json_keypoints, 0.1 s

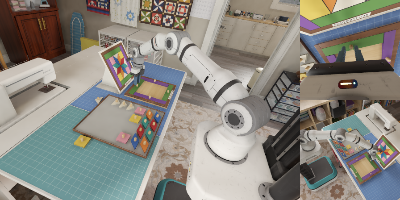R 606 -470 58, 0 -1 -100, -19 -98 1, 28. Base. Camera 270 488 662, 18 -78 -59, -94 -31 12
{"arm": {"points": [606.3, -469.7, 177.6, 610.9, -447.0, 57.5, 601.8, -493.8, 57.7]}, "base": [0.0, 0.0, 0.000]}

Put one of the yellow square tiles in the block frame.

{"arm": {"points": [608.1, -445.5, 184.2, 612.8, -422.7, 64.1, 603.7, -469.5, 64.3]}, "base": [-0.1, 0.0, 0.000]}
